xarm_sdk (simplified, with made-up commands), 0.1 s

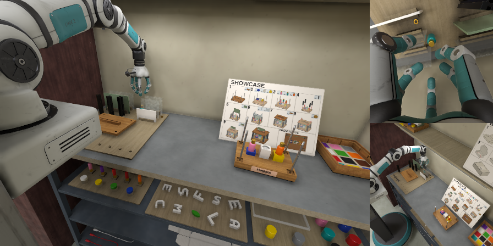R 780 110 161, 0 0 -100, 93 37 0, 68, tips 0 -53 147, 23 -7 147, 14 19 147, -29 40 148, -23 -8 147. Base. Camera -143 -385 486, 86 20 -46, 25 -97 6
arm.set_servo_cartesian([779.6, 110.4, 160.9, -179.9, 0.2, 112.0])
arm.set_gripper_position(365)
arm.move_thumb(0.0, -53.1, 147.0)
arm.move_index(22.8, -7.4, 146.8)
arm.move_middle(14.1, 19.3, 147.1)
arm.move_ring(-28.5, 39.6, 147.5)
arm.move_little(-23.1, -7.6, 146.9)
base.move(0.0, 0.0, 0.0)

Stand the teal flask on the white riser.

arm.set_servo_cartesian([779.6, 110.5, 160.9, -179.9, 0.2, 112.0])
arm.set_gripper_position(382)
arm.move_thumb(0.0, -53.3, 147.0)
arm.move_index(22.5, -7.3, 146.8)
arm.move_middle(14.1, 19.5, 147.0)
arm.move_ring(-31.5, 43.6, 147.5)
arm.move_little(-23.2, -7.5, 146.9)
base.move(-0.1, -0.2, 0.0)
